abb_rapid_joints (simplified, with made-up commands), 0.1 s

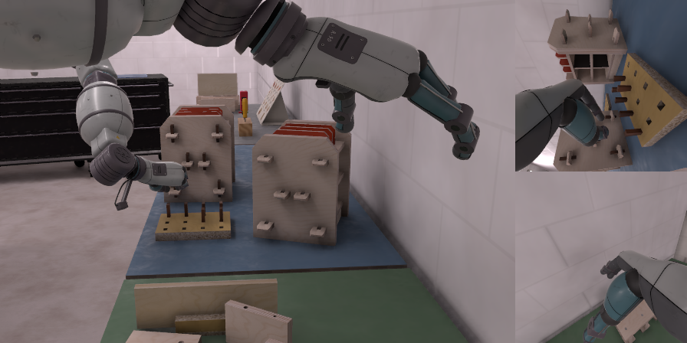R joints 117 61 -105 85 67 -40 97, 904 -433 454, 48 51 -72, 73 -69 0, 119, tips 21 -14 152, 34 129 154, 9 130 155. L joints 102 56 -134 121 8 -103 75, 559 457 124, 3 85 -53, -99 -6 -15, 4, tips 22 -40 153, 24 -75 154, 9 -55 92. Torso joints 540. Base. Camera 704 -1005 565, 7 96 -26, 100 -7 -1
T_ROB_R: MoveAbsJ [117.5,61.1,-105.0,84.8,66.6,-39.8,96.6], v10, fine, tool0;
T_ROB_R: g_MoveTo 119.0;
T_ROB_R: Set_thumb [21.2,-13.8,151.8];
T_ROB_R: Set_index [33.6,129.0,154.0];
T_ROB_R: Set_middle [9.0,130.0,154.6];
T_ROB_L: MoveAbsJ [101.8,56.4,-134.1,121.1,8.1,-102.6,74.9], v10, fine, tool0;
T_ROB_L: g_MoveTo 3.9;
T_ROB_L: Set_thumb [21.6,-40.4,152.8];
T_ROB_L: Set_index [23.9,-74.9,154.1];
T_ROB_L: Set_middle [8.9,-54.6,91.9];
Set_torso [540.5];
Set_base [0.0,0.0,0.0];

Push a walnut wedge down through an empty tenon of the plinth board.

T_ROB_R: MoveAbsJ [117.4,61.1,-105.0,84.6,66.6,-39.7,96.5], v60, fine, tool0;
T_ROB_R: Set_thumb [21.2,-13.7,152.1];
T_ROB_R: Set_index [33.6,129.6,154.0];
T_ROB_R: Set_middle [8.9,130.2,154.6];
T_ROB_L: MoveAbsJ [95.7,59.5,-132.2,120.7,-0.8,-100.9,72.1], v300, fine, tool0;
T_ROB_L: g_MoveTo 7.3;
T_ROB_L: Set_thumb [22.2,-38.3,153.2];
T_ROB_L: Set_index [23.5,-77.9,154.6];
T_ROB_L: Set_middle [8.8,-54.6,92.9];
Set_base [0.1,0.1,0.0];
